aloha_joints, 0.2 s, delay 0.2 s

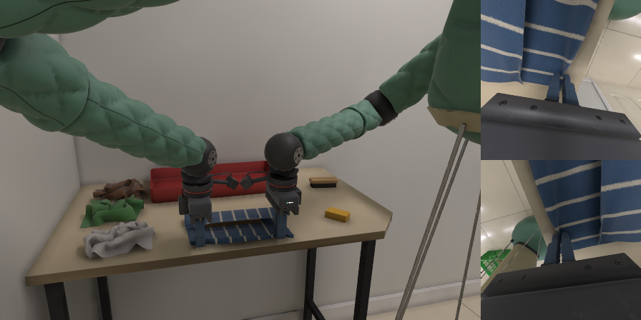R joints 51 16 -98 110 46 -88 36, 454 137 13, 3 -1 -100, 88 -47 3, 6. L joints 64 60 -106 116 56 -61 -51, 552 308 13, 3 -2 -100, -88 47 -3, 7. Torso joints 865. Base. Camera -55 697 417, 73 -62 -28, -65 -76 0
[1.114, 1.050, -1.858, 2.031, 0.978, -1.066, -0.886, 0.07, 0.890, 0.285, -1.705, 1.919, 0.809, -1.530, 0.620, 0.05, 0.865, 0.000, 0.000, 0.000]

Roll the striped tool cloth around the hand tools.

[1.113, 1.042, -1.857, 2.024, 0.977, -1.070, -0.884, 0.06, 0.891, 0.291, -1.703, 1.916, 0.813, -1.526, 0.612, 0.06, 0.865, 0.000, 0.000, 0.000]
